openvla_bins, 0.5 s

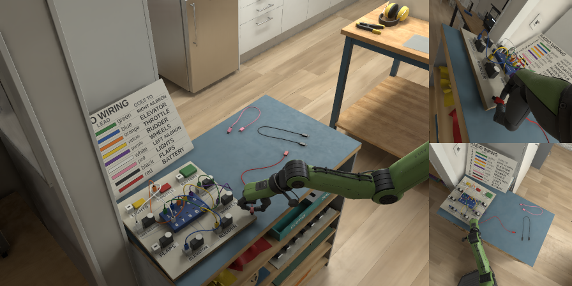R 121 220 1317, -8 68 73, -99 -14 2, 2, tips 18 34 107, 19 58 108, 6 44 63, -10 43 57. Base. Camera 1941, -4 -75 -66

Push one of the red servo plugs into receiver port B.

128 133 133 128 127 129 1 128 128 128 128 128 128 128 128 128 128 128 128 128 128 128
